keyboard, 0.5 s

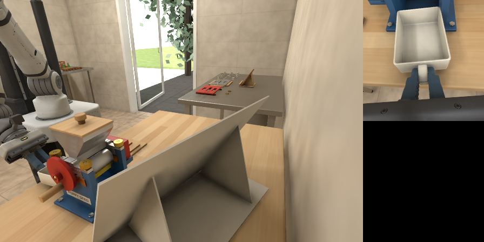R -425 358 489, 68 70 -22, -32 1 -95, 14. Base. Camera 1245, -1 39 92, 100 2 0

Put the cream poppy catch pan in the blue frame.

> d38 f2 e5 x13
